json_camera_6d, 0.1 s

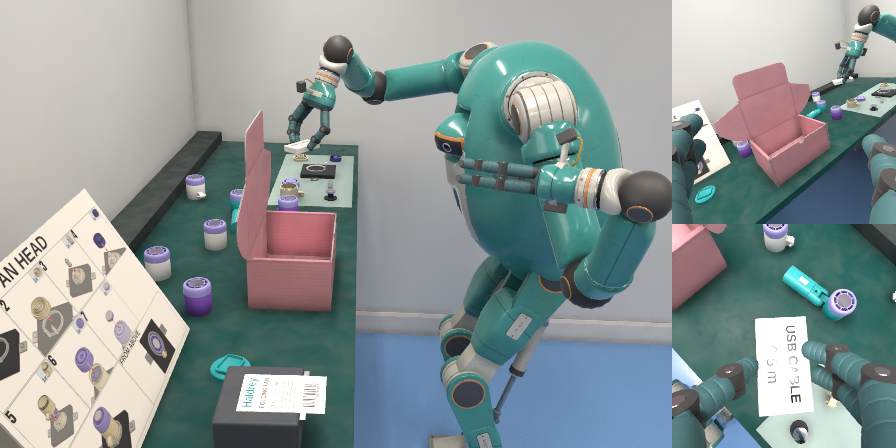R -81 -205 1513, -37 92 10, -72 -35 60, 38, tips 0 -29 146, 12 23 147, -12 29 146. L 239 -81 979, -81 -18 55, 57 -3 82, 126, tips 0 75 145, 12 -74 147, -12 -74 147. Base. Camera 607, 2 -92 -39
{"right": {"position": [-0.081, -0.205, 1.513], "rotation": [-0.588, -0.151, -0.795, -0.720, -0.350, 0.599], "gripper": 0.038, "thumb": [0.000, -0.029, 0.146], "index": [0.012, 0.023, 0.147], "middle": [-0.012, 0.029, 0.146]}, "left": {"position": [0.239, -0.081, 0.979], "rotation": [0.134, -0.982, -0.130, 0.565, -0.032, 0.824], "gripper": 0.126, "thumb": [0.000, 0.075, 0.145], "index": [0.012, -0.074, 0.147], "middle": [-0.012, -0.074, 0.147]}, "base": [0.000, 0.000, 0.000]}

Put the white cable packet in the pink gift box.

{"right": {"position": [-0.081, -0.205, 1.512], "rotation": [-0.588, -0.150, -0.794, -0.719, -0.351, 0.599], "gripper": 0.023, "thumb": [0.000, -0.024, 0.144], "index": [0.012, 0.015, 0.145], "middle": [-0.012, 0.025, 0.145]}, "left": {"position": [0.239, -0.080, 0.978], "rotation": [0.134, -0.982, -0.131, 0.566, -0.033, 0.824], "gripper": 0.126, "thumb": [0.000, 0.075, 0.145], "index": [0.012, -0.074, 0.147], "middle": [-0.012, -0.074, 0.147]}, "base": [-0.005, 0.017, -0.001]}
